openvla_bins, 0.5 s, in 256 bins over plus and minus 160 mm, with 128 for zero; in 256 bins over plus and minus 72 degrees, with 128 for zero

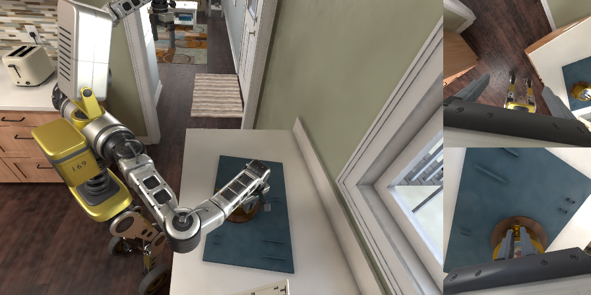R 101 225 858, -6 72 69, -84 34 -42, 14. L -259 -476 1026, -6 72 69, 74 49 -45, 110. Base. Camera 846, 6 -72 -69

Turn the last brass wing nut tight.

128 128 128 128 128 128 101 128 128 128 128 128 128 255 128 128 128
